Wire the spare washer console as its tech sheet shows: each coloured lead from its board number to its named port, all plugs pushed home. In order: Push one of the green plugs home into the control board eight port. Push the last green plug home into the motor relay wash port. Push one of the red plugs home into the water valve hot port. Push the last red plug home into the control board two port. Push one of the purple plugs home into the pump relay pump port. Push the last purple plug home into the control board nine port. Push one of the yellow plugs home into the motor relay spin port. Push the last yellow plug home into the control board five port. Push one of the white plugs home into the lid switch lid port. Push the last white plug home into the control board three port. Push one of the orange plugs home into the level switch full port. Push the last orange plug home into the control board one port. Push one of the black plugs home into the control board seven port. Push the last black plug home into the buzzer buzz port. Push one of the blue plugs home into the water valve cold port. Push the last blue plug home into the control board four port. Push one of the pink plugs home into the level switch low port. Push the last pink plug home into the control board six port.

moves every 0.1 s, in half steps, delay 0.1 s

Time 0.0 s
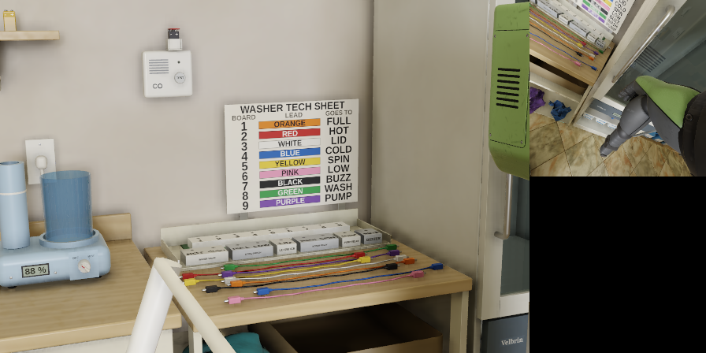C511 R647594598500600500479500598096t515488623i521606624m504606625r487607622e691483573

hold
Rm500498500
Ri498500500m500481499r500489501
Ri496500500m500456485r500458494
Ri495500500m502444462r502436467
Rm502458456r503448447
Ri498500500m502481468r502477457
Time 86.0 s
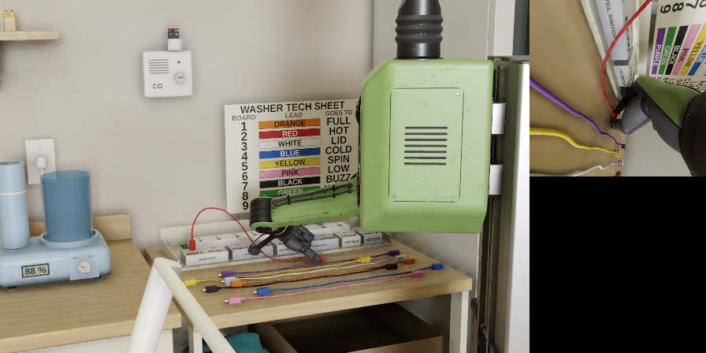C511 R527636680576564509488500599003t515532624i516556626m506544571r490540563e556581618

Rm500500497r500501498
hold
hold
R500498500
R500490500500500498500
R498464500502500494500
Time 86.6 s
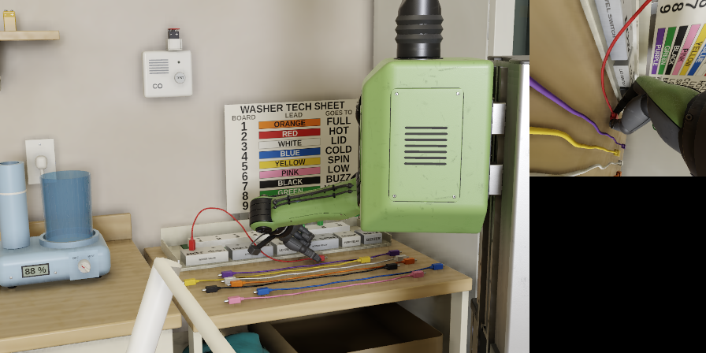C511 R527636680576564509488500599003t515532624i516557626m506544568r490541560e556581618

R496436500504500488500
R496412502504502484500
R494398502506504484500
R480394506510506494500
R468398510512508506500t501505499i500495498m500500499r500501499
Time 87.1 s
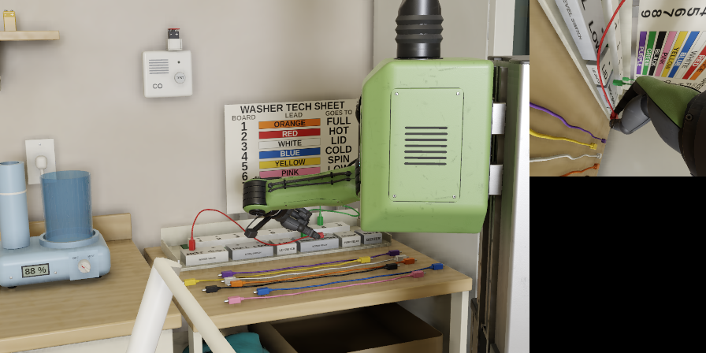C511 R526616680583556510490497599003t515532624i516557626m506544568r490541560e555573624

R460412515516510518500
R456430519516512526500
R456448521516512532500i501496499
R458460523516510534500
R460470523516510534500
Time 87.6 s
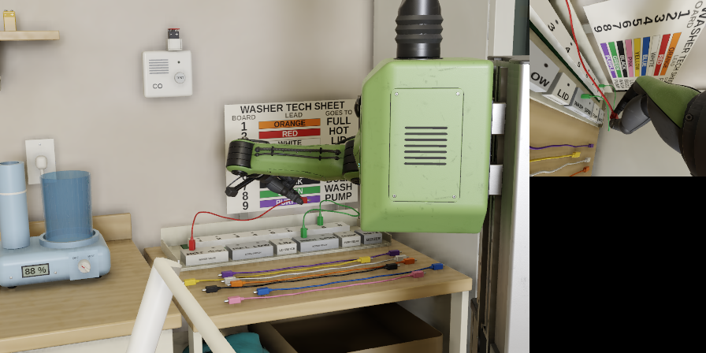C511 R515598685571570511501483598003t516532624i516557626m507544567r490542559e548567627

R460478523516510534500
R460486523515508536500
R460490525515508536500
R462496525515508536500
R462500523514510534500i500494498
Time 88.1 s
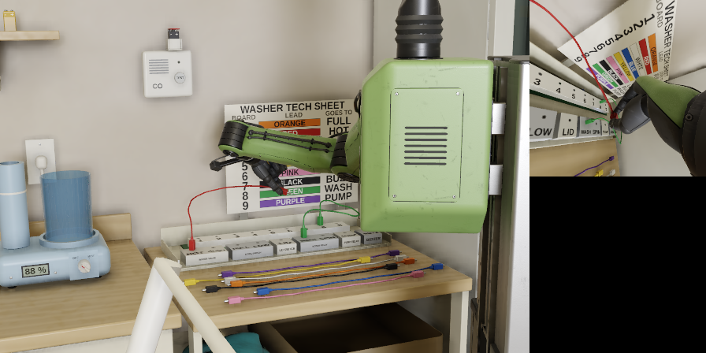C511 R504594691547586517517472595002t516533624i516557626m507544567r490542559e543566627

R462504521513510536500t500506498
R462508523513510536500t500504499i500495499
R462512523513508536500t500505498i501495498
R464514521513508536500
R464514521513510536500t501504499i501495498
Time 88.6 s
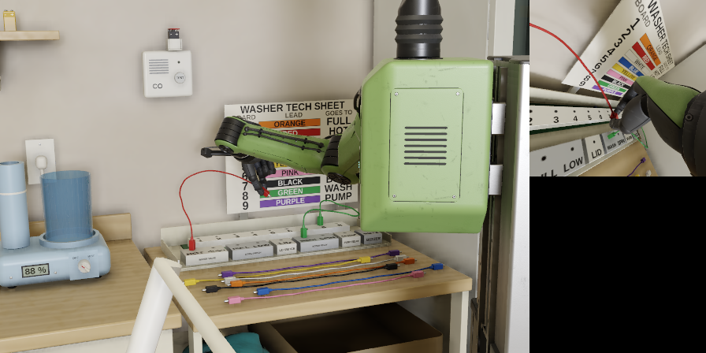C511 R493596697520595524534470589002t515533624i516557626m507544567r490542559e539567626

R464514521511510536500
R464516521511510536500
R464516521511508536500t500505499
R464516521511508536500
R464514521509508538500
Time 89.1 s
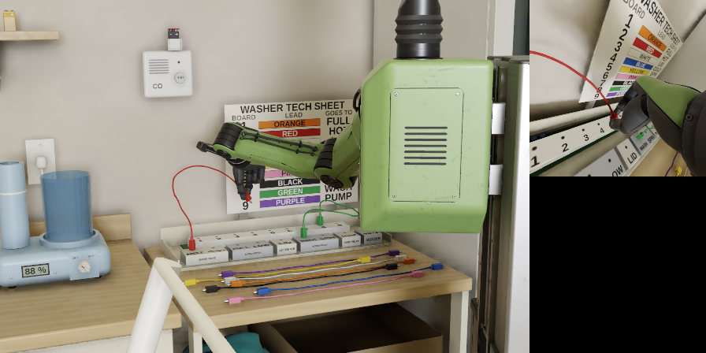C511 R483600703492594532550476583003t516532624i516557625m507544567r490542559e535569624

R464514521509510538500
R466514518507510538500
R468514518507508538500
R468518518507506538500
R472536516504502534500
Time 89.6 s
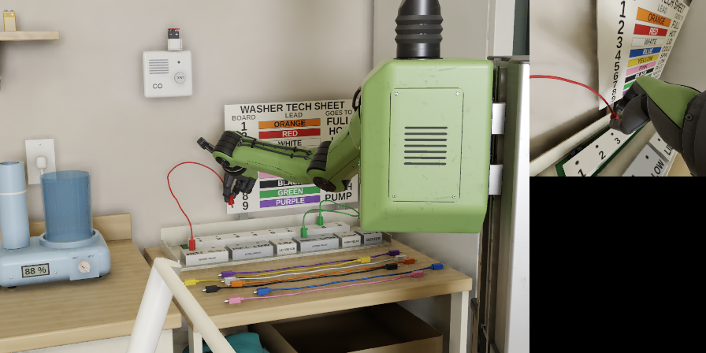C511 R473604709464585540563490577003t515532624i516557625m507544567r490542559e532570623

R476554514504498530500
R486562508502492520500
R496556504502490510500t501506498i501494498
R500532500t501505499i501495499m500501499r500500499
R500512498i500496499
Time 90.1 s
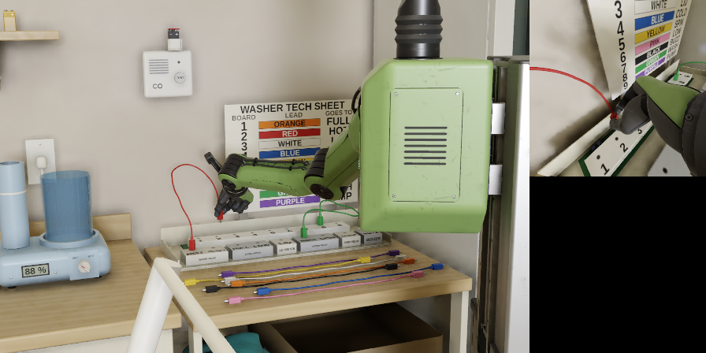C511 R468617712448575540560500580002t516533624i516557625m507544567r490542559e531574620

Rt500504499
Rr500500501
Rm500499501
hold
R500498500
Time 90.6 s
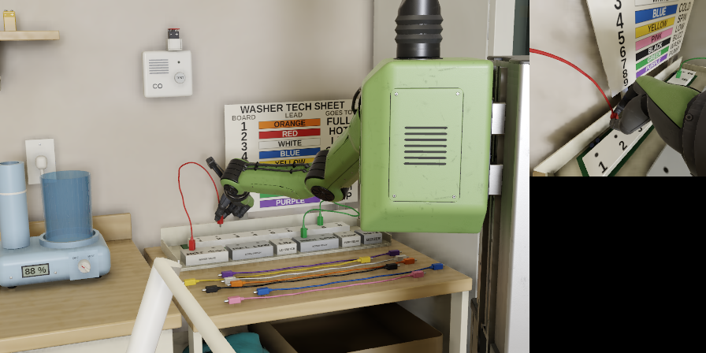C511 R468617711448575540560500580002t515533624i516557626m507544567r490542560e531574620

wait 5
R494510492498498500500
R488520484498496502500
R486526482498494502500
R490522486500494502500
R496518492500494500500
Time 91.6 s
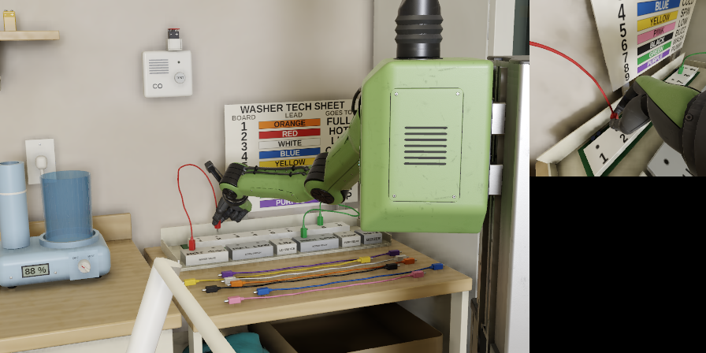C511 R466621709446575537558501582002t515533624i516557626m507544567r490542560e531576619

R498514498
R500510500500498500500
R500508500
R502508500t500505499i501495498
Rt500506499i501494498m500501499r500500499
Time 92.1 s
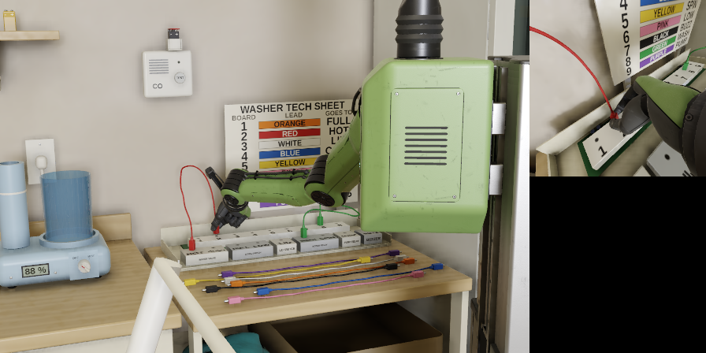C511 R466623708444575536556501583002t516533624i516557626m507544567r490542560e531577618

Rt500507498i501493498m500501498r500500498
Rt500509497i501492497
Rt500509497i502491497m500500497r500501498
R500508498t501518494i503482493m500500499r500500499
R500512498500498500500t502529488i505472486
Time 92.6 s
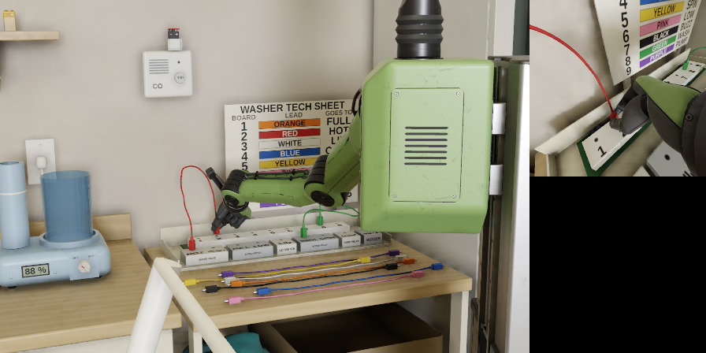C511 R466624708444575536556501583002t516533624i516556625m507545564r490543557e531577618

R502516498500496498500t503532485i506469483
R502518496t503532485i507468482m500500499r500501499
Ri506467482
R500516498
hold
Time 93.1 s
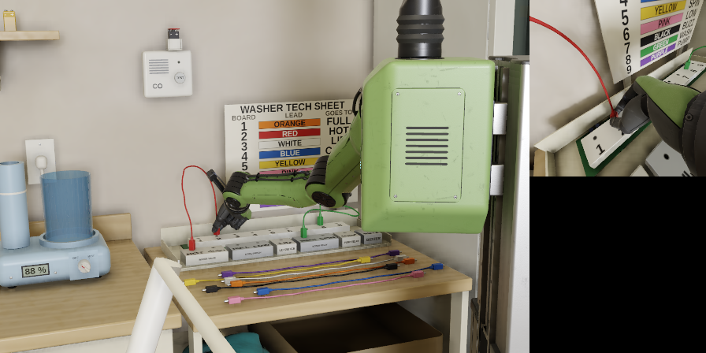C511 R466625708444575535554501584000t516535623i516556625m507545563r490543556e531577618

hold
hold
R502520498498498498500
R502524496
R504526494498498498500
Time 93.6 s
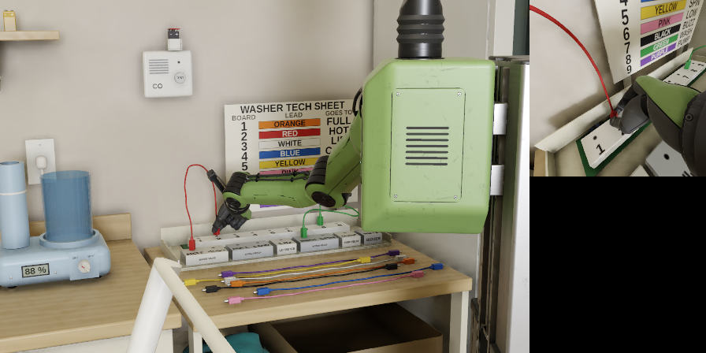C511 R466625708443575535553501585000t517535623i517556626m507545563r490543556e531577618

R502526494
R498520500498498498500
R496520500498496498500
R498520498498498498500
R500518496
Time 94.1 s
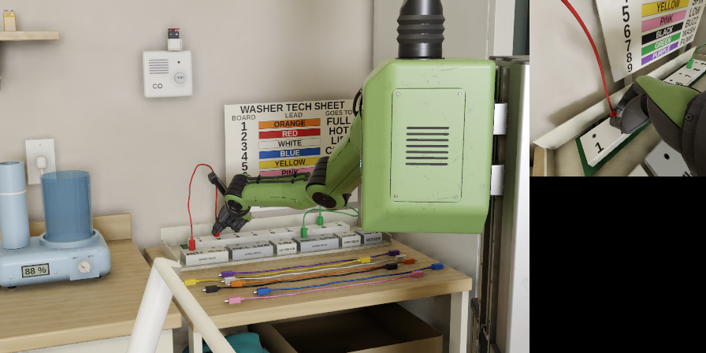C511 R466626708443574534552500586000t517535623i517556626m507545563r490543556e531577618

hold
hold
hold
hold
hold
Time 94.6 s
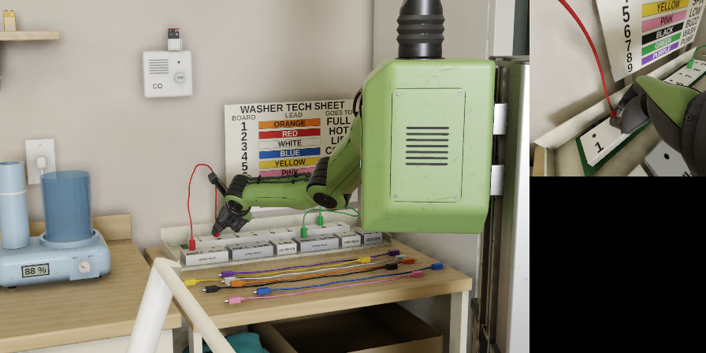C511 R466626708443574534552500586000t517535623i517556626m507545563r490543556e532578618

hold
hold
hold
Rt501529486i506468482
R500510498496502498500t500515495i502484494
R498502500498504498500t500499500i500501500
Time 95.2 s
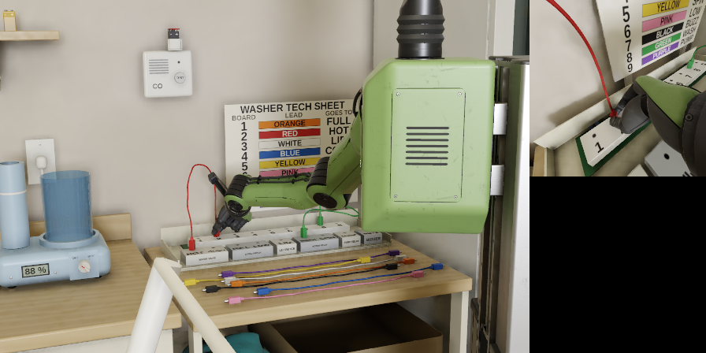C511 R466626708443575535552500585001t517535623i517557626m507545563r490543556e531577618

R496498502t500498500i500502500
R498492500498504500500t501498500i500503500
R510480494498512498500t501497500i500503500
R524464486498520496500t500494500i499507499m500500502r500499503
R538450475500530494500m500497504r500499505
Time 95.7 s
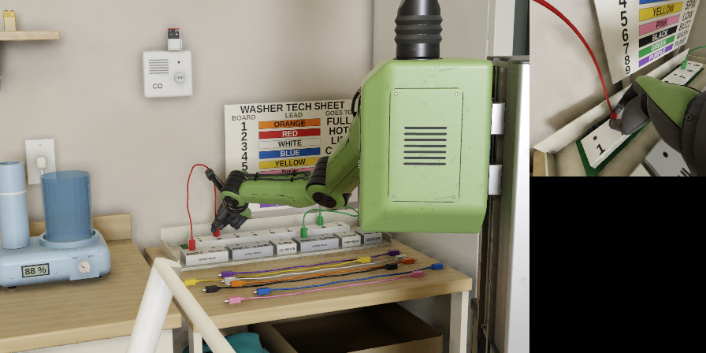C511 R468622707448576538559501580007t517530624i516562626m507545564r490543557e533577619

R544440469500536496500t499498501i499504500m500499507r500499505
R548434467500538494500t499500501m500500504r500499505
R548432467502536492500m500500503r500499504
R538442473502518482500t499500500m500500502r500498504
R530454484500498472500
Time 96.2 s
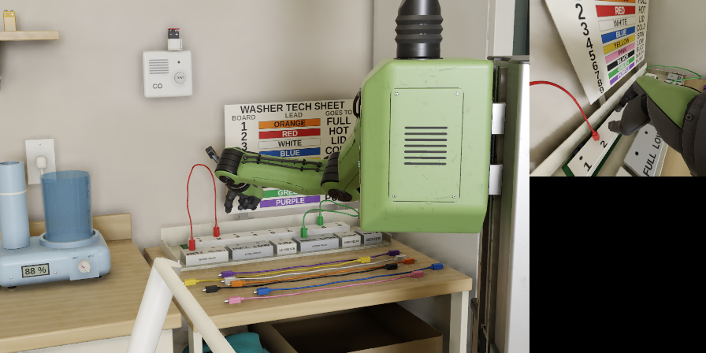C511 R480607699466579551579495561011t515528625i515566626m507543570r490541564e540574622

R522470494498486466500m500500502
R518478500498482466500m499500502r500500501
R514482502498480466500m499500502
R512482500498478466500m500500502
R512484498498478466500m500501502
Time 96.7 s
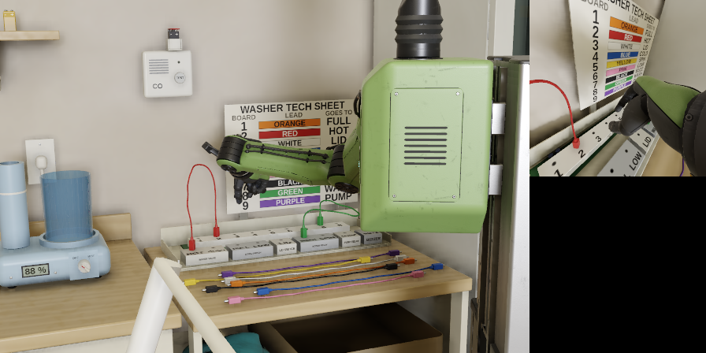C511 R485601699483587546563474573011t515528624i515566626m506543573r490540566e543570625

R512488498498478466500
R512490500498480468500
R512492500498480468500
R512496498496480468500
R512496496496480466500
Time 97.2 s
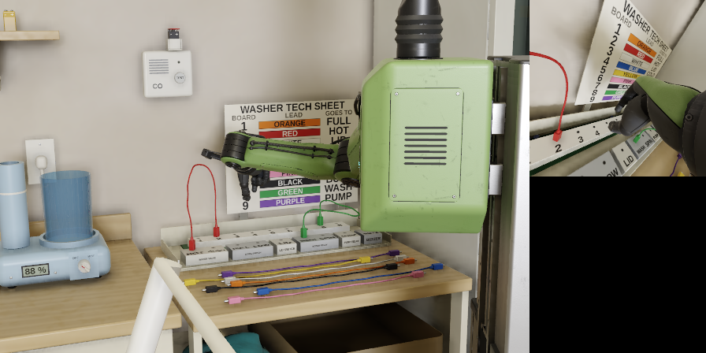C511 R489599698501591541539461584012t515528624i515566626m506544574r490540566e547568626

R512498496498480466500
R512500498498480468500
R512502498496480468500
R512504496496480468500
R510504496496478466500
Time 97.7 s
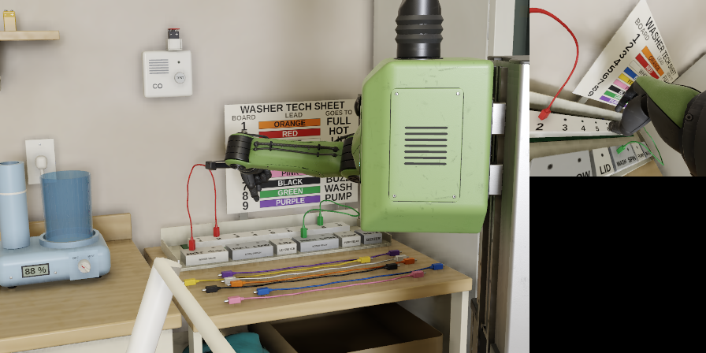C511 R493599697521589540511457590012t515528624i515566626m506544574r490540566e550566627

R512502496496478466500
R512502496496480468500
R512502496498480468500
R510502496498480468500
R510502496496480466500
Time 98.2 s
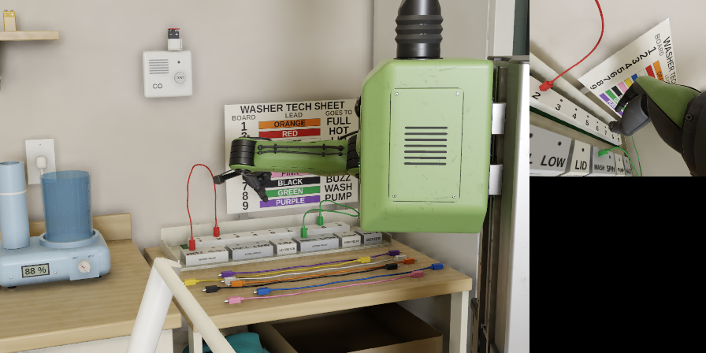C511 R496599697539581544481461590012t515528624i515566626m506544574r490540566e553565628

R510502496496482466500
R510502496496482466500
R510504496498480466500
R510506496498480468500
R510504496498484474500
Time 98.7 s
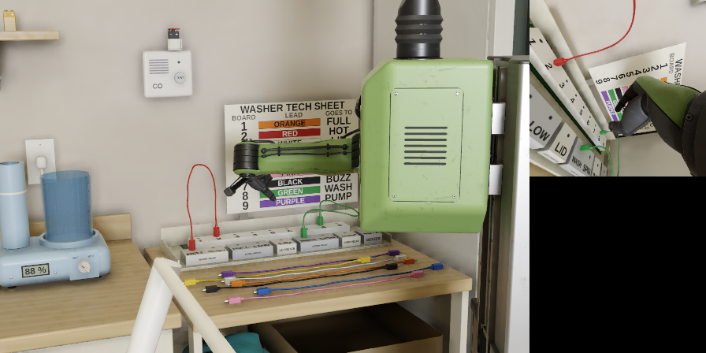C511 R500600696554569549456473585012t515528624i515566626m506544574r490540566e556563628

R506502498498490480500
hold
hold
R500500500500500500500
hold
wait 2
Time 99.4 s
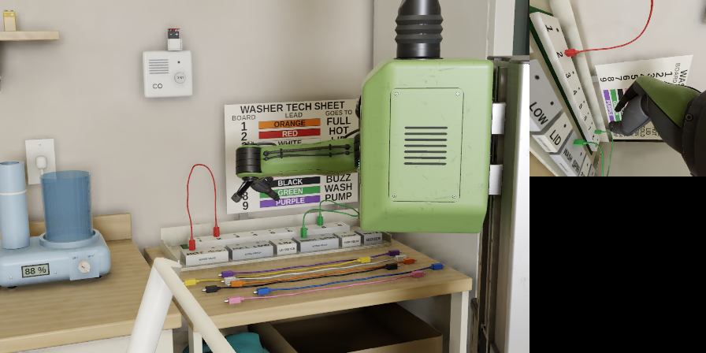C511 R501600696557564551449478584012t515528624i515566626m506544574r490540566e556563628

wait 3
B500500495
R500500498 B500500482
R502500500 B500500464
B500500447
R506500502 B500500436
R504500500500500500500 B500500433
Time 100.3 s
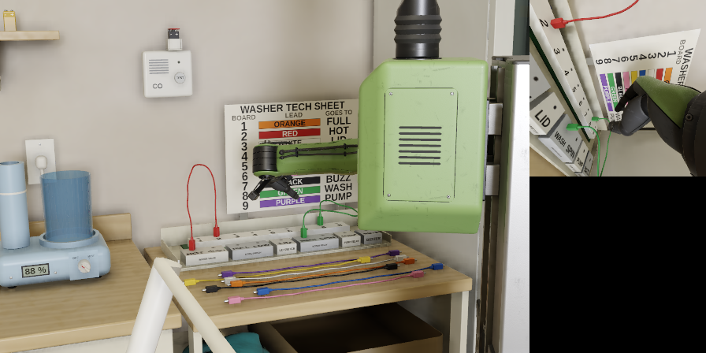C511 R523600702563564545459478589012t515528624i515566626m506544574r490540566e573563628

B500500435
B500500444
B500500459
B500500478
R496498499
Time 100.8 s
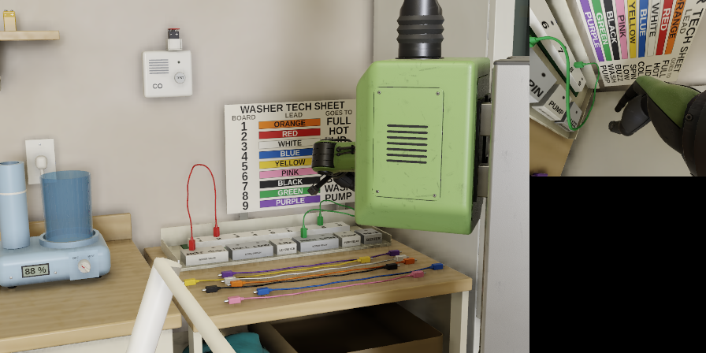C511 R562600706570564532477478595012t515528624i515566626m506544574r490540566e594563625

hold
hold
R499500498
hold
hold
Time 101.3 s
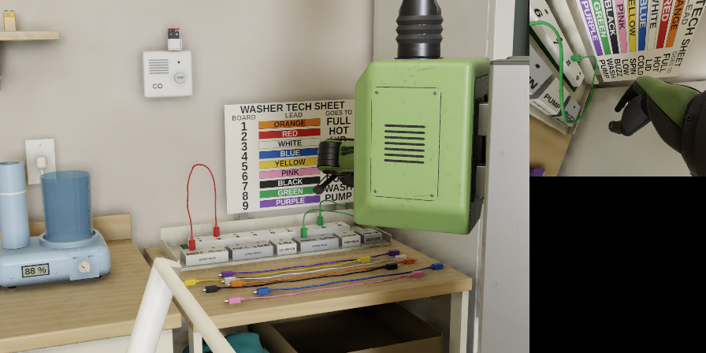C511 R562600706570564531477478595012t515528624i515566626m506544574r490540566e594563625

hold
E511500
E536501
E570501
E599501
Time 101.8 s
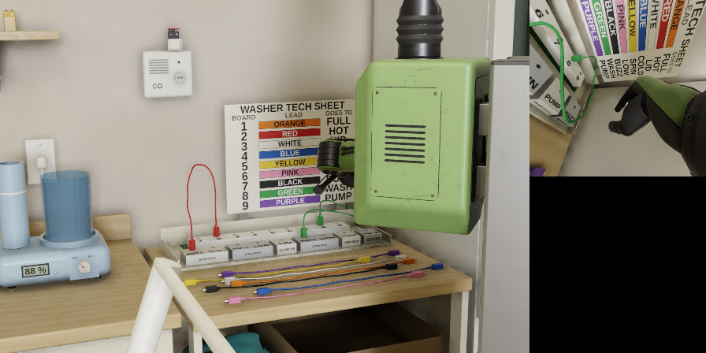C511 R562600706570564531477478595012t515528624i515566626m506544574r490540566e594563625

E613501
E606502
E579501
hold
hold
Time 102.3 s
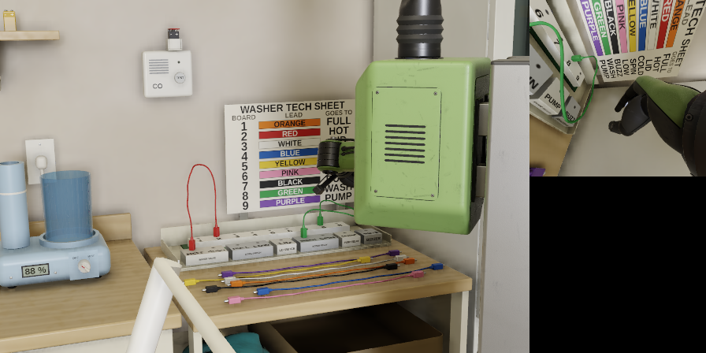C511 R562600706570564531477478595012t515528624i515566626m506544574r490540566e594563625

hold
hold
hold
hold
hold
R519532479497498491500
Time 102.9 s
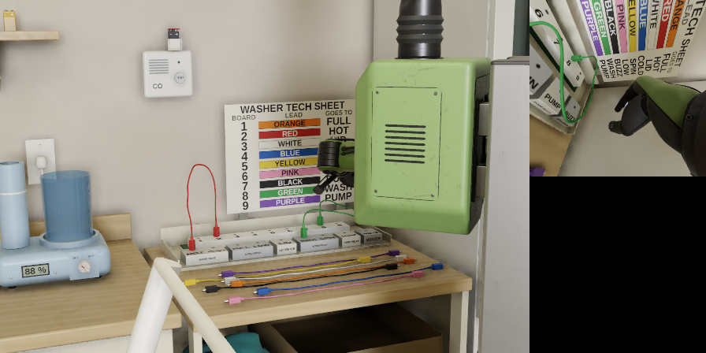C511 R562600706570564531477478595012t515528624i515566626m506544574r490540566e594563625

R540562458491496483500
R552580445488496478500
R552576447487494479500
R547582447484494485500
R541582454484494491500
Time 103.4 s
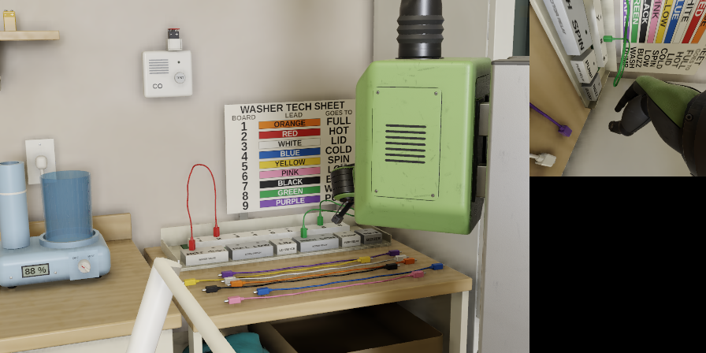C511 R574618693578555529470492595012t515528624i515566626m506544574r490540566e603564620

R529572465486494498500
R517554478489496501500
R505530489
R499512496498500501500
hold
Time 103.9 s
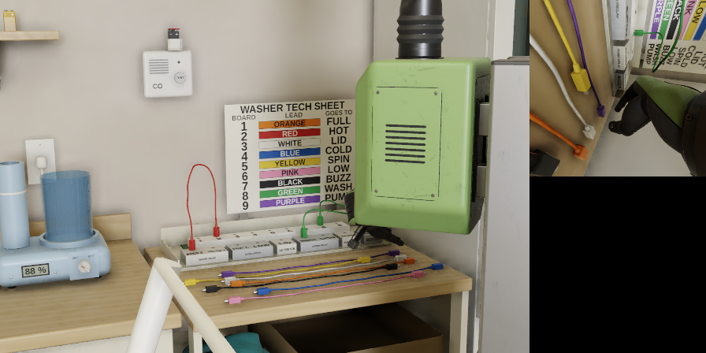C511 R579629688578557527467500595012t515528624i515566626m506544574r490540566e606567617

hold
hold
R500500500
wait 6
R494510500499502504500
R490520499497504510500
R488528498497504511500
R490526497497500510500
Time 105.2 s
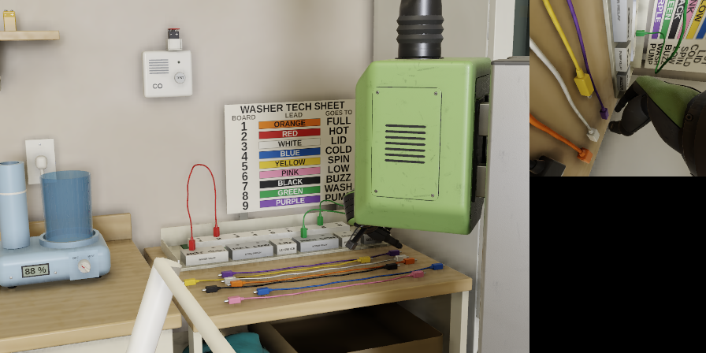C511 R577632688576560525469500595012t515528624i515566626m506544574r490540566e604571616

R494520498498500508500
R496514499
R498506499499500502500
hold
hold
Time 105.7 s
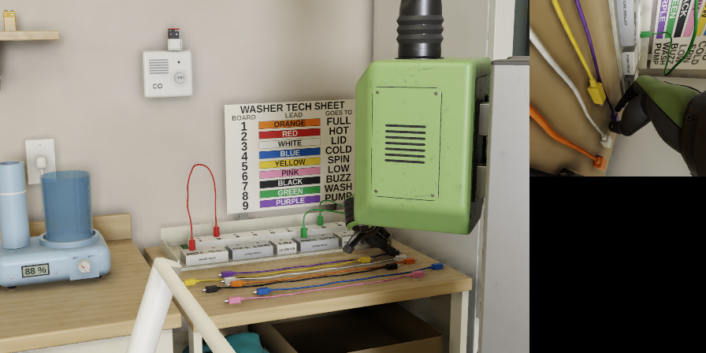C511 R576636687573564524469500595012t515528624i515566626m506544574r490540566e604573615

Rt500505500i500494500
hold
Rt500505500i500494500
Rt500505500i501493500
Rt500505500i501493500
Rt500505500i501492499
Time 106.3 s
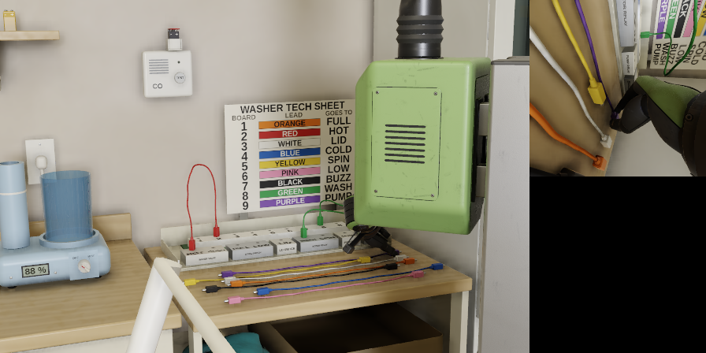C511 R576636687573564524469500595003t515534625i515560626m506544574r490540566e604573615

Rt500503499i501494498
Rt501508497i502490496m500500498r500500498
Rt501509496i502490496m500500497r500500497
Rt501506498i501494498m500500497
Rt501506498i501493498m500500497r500500497
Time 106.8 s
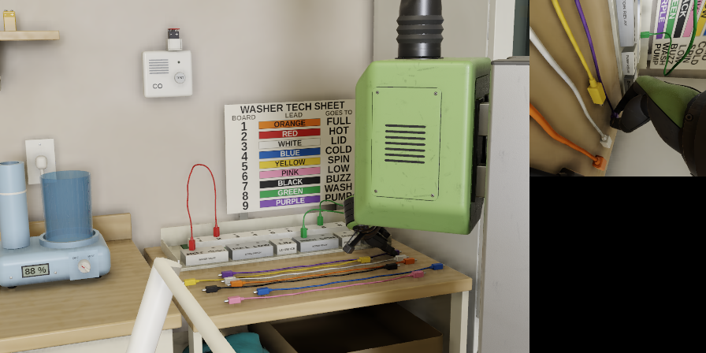C511 R576636687573564524469500595001t515534624i516558626m506544572r490540564e604573615

Rt501505499i501494498m500500497r500500497
Rm500500497
Rm500500497r500501498
hold
R500498500
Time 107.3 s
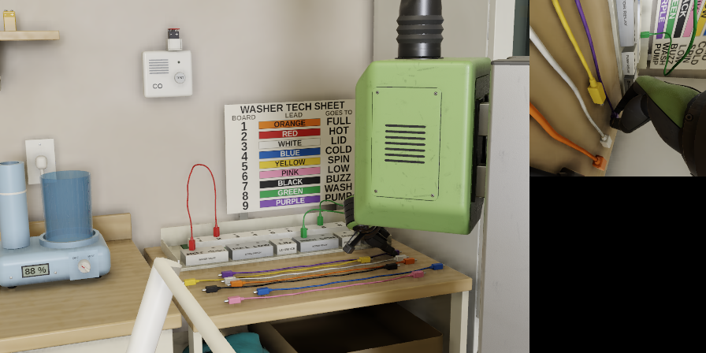C511 R576636687573564524469500595002t515534624i516558626m506544568r490541560e604573615

R500496500
R498484499501500496500
R498470499502500492500
R494452498504500487500
R492436498507500483500
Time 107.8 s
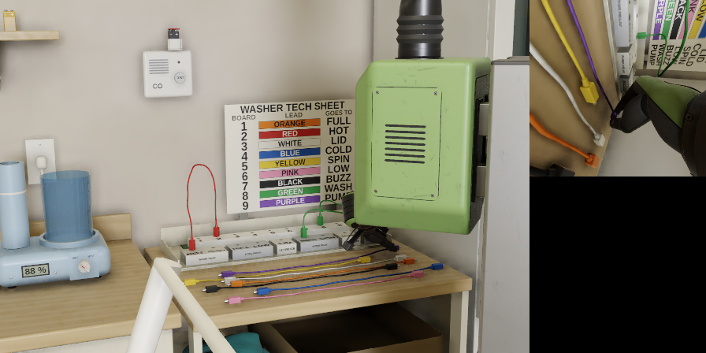C511 R576631687576560525469500595002t515534624i516558626m506544567r490541560e604570616

R484420497509502484500
R478410496512506487500
R477418501515512498500
R485446508517518512500
R492474514518520522500t501506498
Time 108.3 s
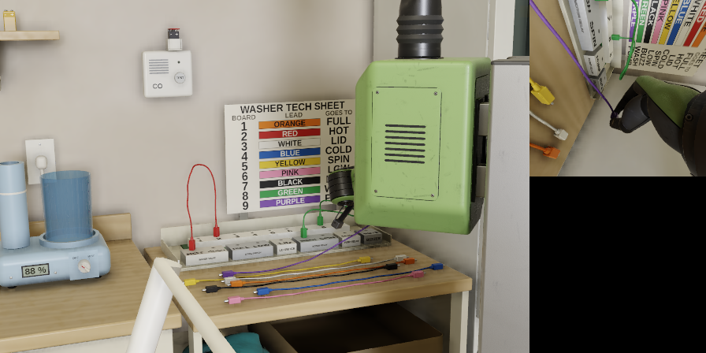C511 R571611688581554525476490597002t515534624i516558626m506544567r490541560e601564621

R495486515519520527500
R495488515519520527500
R493488515519520527500
R493488515521520527500
R493488515521522527500
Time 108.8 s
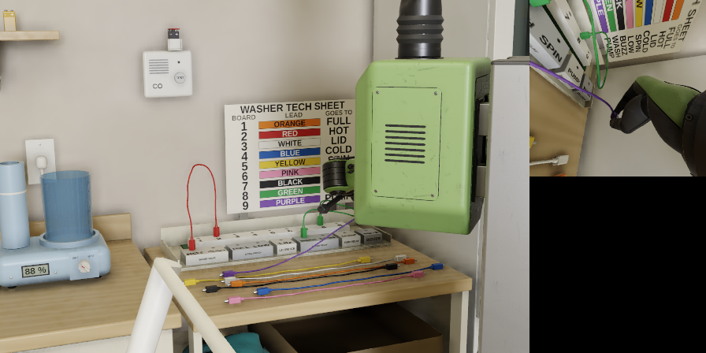C511 R569609692570568522499471596002t515534624i516558626m506544567r490541560e599565622

R495490515519522527500
R493490515519520527500
R493490515519520527500
R493488515519520527500
R493488515519522527500
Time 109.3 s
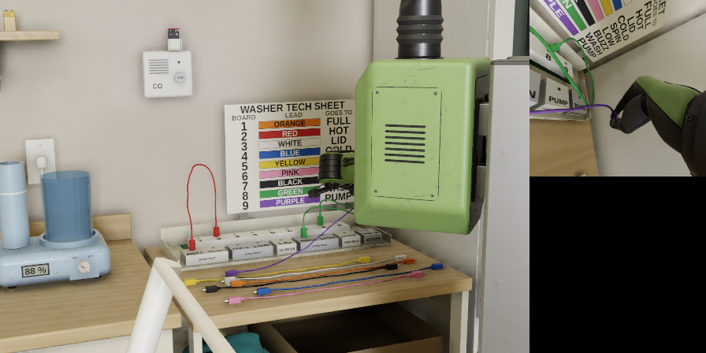C511 R567607696556580522525458587002t515534624i516558626m506544567r490541560e595566623

R493488515521522527500
R494490513521522527500
R492490512519520527500
R492490514519520527500
R493490515519522527500
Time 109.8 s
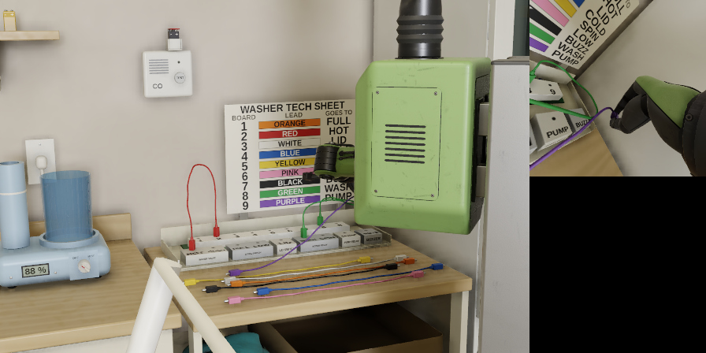C511 R564604700540587528552454572002t515534624i516558626m506544567r490541560e592567624

R494490513519522527500
R492490512519522527500
R492490512519520527500
R492492512519520527500
R492494512519522527500
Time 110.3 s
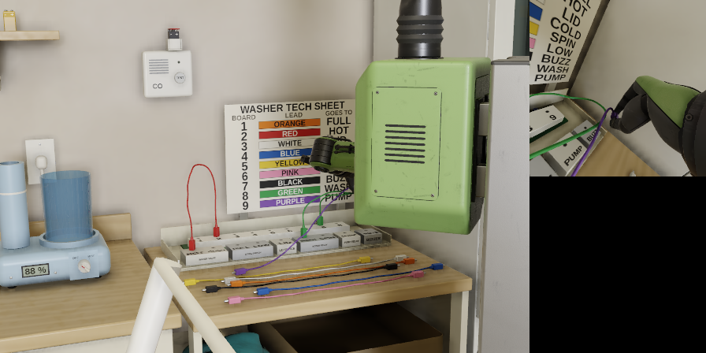C511 R562602704525590537575458552002t515534624i516558626m506544567r490541560e588568624

R492494512519522527500
R490492512519522527500
R490494512519522527500
R490494512519522527500
R488496511519520527500
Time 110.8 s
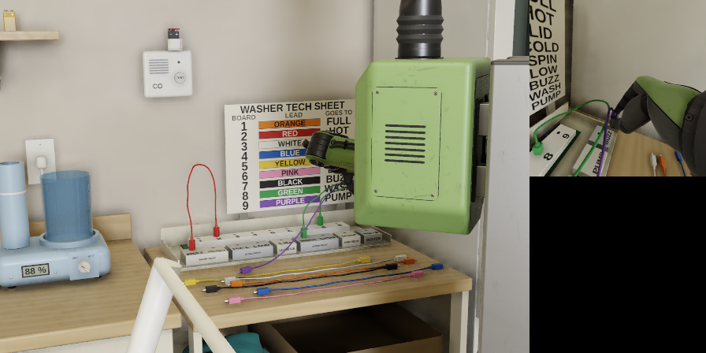C511 R559601707512587548591472529002t515534624i516558626m506544567r490541560e583570625

R488494511519522527500
R488494511519522527500
R488496511519522527500
R487502509519522527500
R489528507516514524500
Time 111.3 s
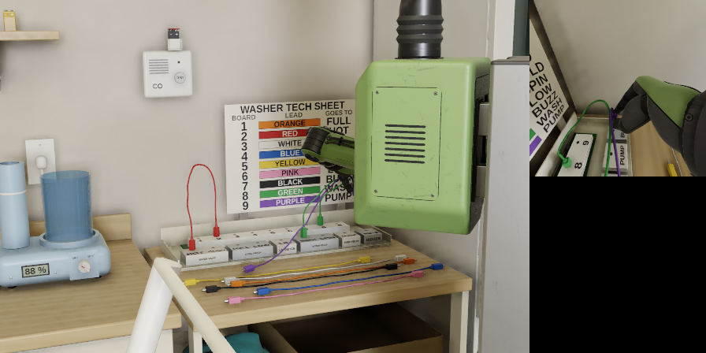C511 R555600711502579561599492507002t515534624i516558626m506544567r490541560e578571625

R491568508512500516500
R497588503506490508500
R502576501501486502500
R502548499500490500500t500507498i501492497m500500499r500501499
R499522498t500505499i501493498
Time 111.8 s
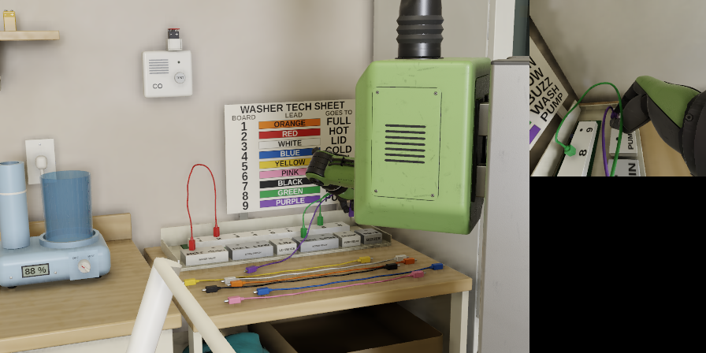C511 R555616712493576565599499511002t515534624i516557626m506544567r490541560e580576622

hold
R498500501500500500500
Ri501494498
hold
hold
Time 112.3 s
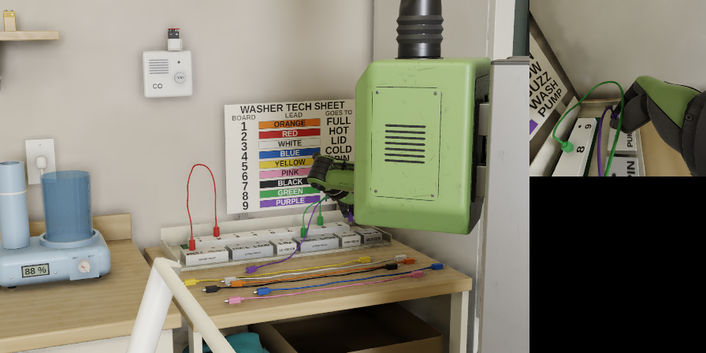C511 R554617712492576565599500512002t515533624i516557626m506544566r490542559e580577621

hold
R490508497500494500500
R482518497498490501500
R482522497498488501500
R486520498499488502500
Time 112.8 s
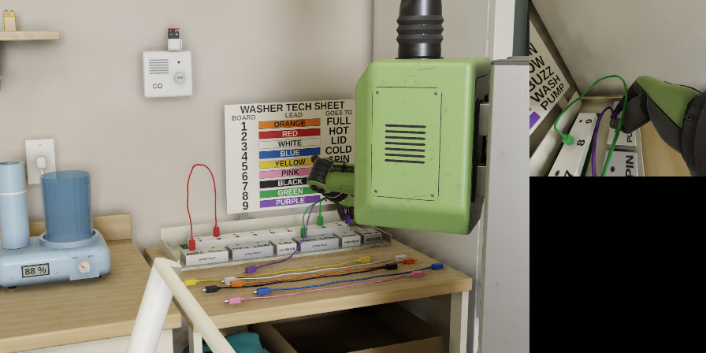C511 R551620712488576563598501517002t515533624i516557626m506544566r490542559e579578621

R492518498500490500500
R499514498500494500500
R502510501500496500500
R502508501
hold
